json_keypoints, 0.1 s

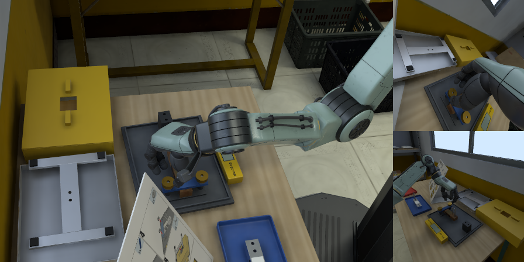R 567 295 101, 0 0 -100, 84 -54 1, 35, tips 20 29 148, 31 83 150, 9 83 150, -14 48 80. Base. Camera 444 925 951, 8 -67 -74, -98 -20 8
{"arm": {"points": [566.7, 295.1, 221.3, 543.9, 309.5, 101.2, 590.4, 279.6, 101.5], "thumb": [19.5, 28.9, 148.4], "index": [31.1, 83.1, 149.9], "middle": [8.5, 83.3, 150.0], "ring": [-13.6, 48.0, 79.9]}, "base": [0.0, 0.0, 0.000]}

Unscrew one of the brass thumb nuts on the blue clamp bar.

{"arm": {"points": [567.2, 294.5, 216.8, 543.6, 309.6, 96.8, 590.5, 279.6, 96.8], "thumb": [19.4, 29.0, 148.5], "index": [31.1, 83.1, 150.0], "middle": [8.5, 83.7, 150.0], "ring": [-13.6, 48.0, 80.0]}}
